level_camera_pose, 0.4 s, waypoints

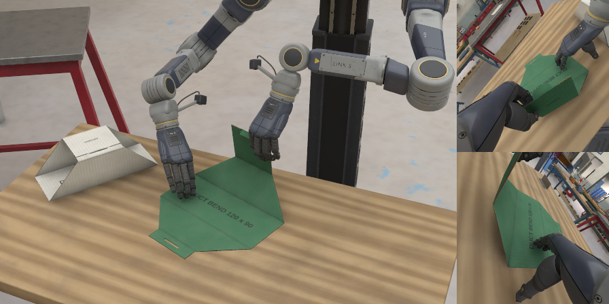R -141 1054 1425, -2 100 1, 38 2 -92, 96, tips 15 -12 123, 21 106 124, 4 106 125, -13 107 122, -28 104 102. L 69 938 1376, 10 99 11, 66 -15 73, 2, tips 15 -41 122, 21 -58 125, 3 -59 125, -12 -55 122, -28 -57 109. Base. Camera 1071, -1 56 83, 100 2 0
R465764606498600501538502408096t500500500i500500500m500500500r500500500l500500500 L517735594510599511566485573002t500500500i500500500m500500500r500500500l500500500 B500500500

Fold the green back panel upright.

R465766607497600506538507408096m500494503 L519739595495600497565506576026t500515502i500489500m500489500r500485500l500485500
